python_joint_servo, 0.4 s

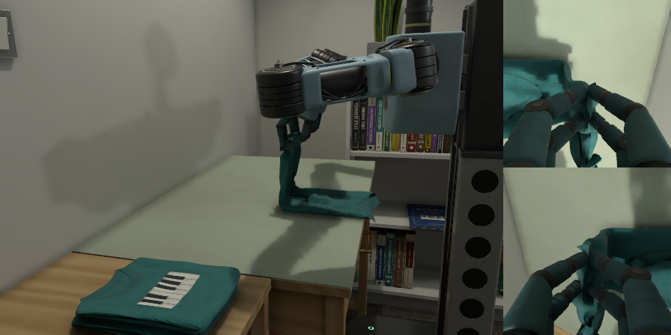R joints 84 33 -83 137 -115 102 101, 367 -62 194, 42 -1 -91, -91 1 -42, 0, tips 19 -6 132, 19 9 132, -19 6 130, -19 -12 132. L joints 81 36 -81 138 -117 102 98, 369 72 192, 42 0 -91, 91 1 42, 0, tips 19 8 132, 19 -8 132, -19 -8 131, -19 8 132. Torso joints 616. Base. Camera 105 1180 413, 31 -92 -25, -95 -31 -3
right.servo_j([1.474, 0.573, -1.456, 2.387, -2.012, 1.772, 1.754])
right.gripper.move(0.000)
right.move_thumb(0.019, -0.006, 0.132)
right.move_index(0.019, 0.009, 0.132)
right.move_middle(-0.019, 0.006, 0.130)
right.move_ring(-0.019, -0.012, 0.132)
left.servo_j([1.416, 0.622, -1.414, 2.412, -2.045, 1.781, 1.707])
left.gripper.move(0.000)
left.move_thumb(0.019, 0.008, 0.132)
left.move_index(0.019, -0.008, 0.132)
left.move_middle(-0.019, -0.008, 0.131)
left.move_ring(-0.019, 0.008, 0.132)
torso.move(0.616)
base.move(0.000, 0.000, 0.000)

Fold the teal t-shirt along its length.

right.servo_j([1.475, 0.579, -1.455, 2.346, -2.019, 1.751, 1.711])
right.move_thumb(0.019, 0.025, 0.111)
right.move_index(0.019, -0.032, 0.099)
right.move_middle(-0.019, -0.029, 0.102)
right.move_ring(-0.019, 0.028, 0.102)
left.servo_j([1.417, 0.625, -1.414, 2.370, -2.052, 1.760, 1.666])
left.move_thumb(0.019, -0.022, 0.113)
left.move_index(0.019, 0.034, 0.099)
left.move_middle(-0.019, 0.030, 0.101)
left.move_ring(-0.019, -0.033, 0.099)
base.move(-0.012, 0.001, 0.000)
